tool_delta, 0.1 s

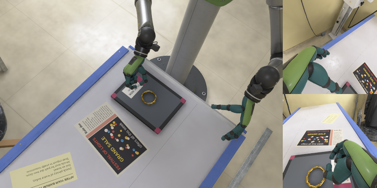R 97 1135 583, 33 74 -58, -87 0 -49, 6, tips 18 31 105, 19 60 106, 6 43 73, -10 40 66, -21 39 59. L 373 968 374, -76 65 -3, -35 -37 86, 96, tips 15 12 123, 21 -106 124, 4 -106 125, -13 -107 122, -28 -104 102. Camera 1207, 9 90 44, 100 -10 0

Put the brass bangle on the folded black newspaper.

R499496520500497500503t500498501i499505501m500500501r500500501l500500501 L500500500
